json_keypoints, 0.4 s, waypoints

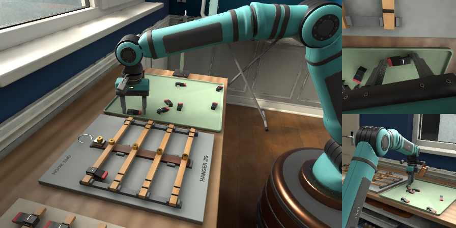R 935 80 18, 0 0 -100, 99 13 0, 62. Base. Camera 738 764 467, 7 -83 -55, -99 -12 4
{"arm": {"points": [935.5, 79.9, 138.4, 894.7, 74.5, 18.5, 975.7, 84.9, 18.3]}, "base": [0.0, 0.0, 0.000]}

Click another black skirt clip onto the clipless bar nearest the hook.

{"arm": {"points": [934.5, 79.9, 138.2, 917.5, 77.5, 18.1, 952.6, 82.0, 18.3]}}
